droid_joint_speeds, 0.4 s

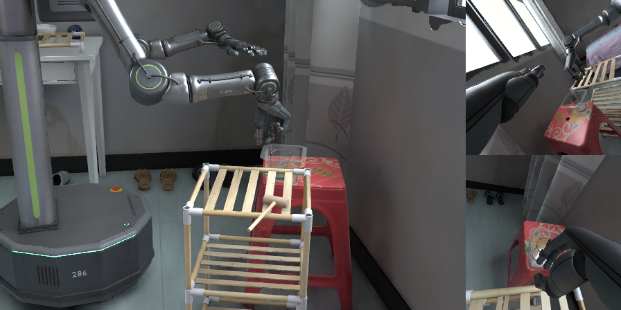R joints 17 34 76 62 -76 -40, 594 -426 632, -17 10 -98, 78 62 -8, 17, tips 19 39 146, 28 75 149, 7 74 148, -12 48 77, -25 47 70. L joints 28 2 79 66 -74 -65, 667 5 754, 13 -51 -85, -25 81 -53, 35, tips 66 -123 88, 32 -171 115, 5 -182 121, -21 -173 116, -48 -146 101. Torso joints 665. Camera -9 -1998 1205, 29 89 -35, 95 -30 1

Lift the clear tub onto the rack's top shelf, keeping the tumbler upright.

[0.26, -0.09, -0.31, -0.32, 0.03, 0.88, 0.78, -0.001, 0.000, 0.001, -0.002, -0.001, 0.001, 0.000, 0.000, -0.002, 0.002, 0.001, 0.001, 0.003, 0.000, -0.003, 0.19, -0.11, -0.53, 0.20, -0.05, -0.50, 0.69, 0.000, 0.000, 0.000, 0.000, 0.000, 0.000, 0.000, 0.000, 0.000, 0.000, 0.000, 0.000, 0.000, 0.000, 0.000, 0.000]
